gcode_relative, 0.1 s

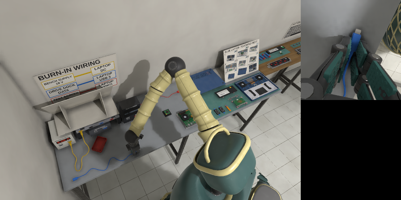R 544 -114 17, -3 -6 -100, -89 46 0, 12. Base. Camera 175 324 1325, 32 -53 -79, -83 -55 3

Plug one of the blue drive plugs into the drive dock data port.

G91 G1 X3.8 Y0.8 Z12.7 A0.0 B0.0 C1.0 S0.0
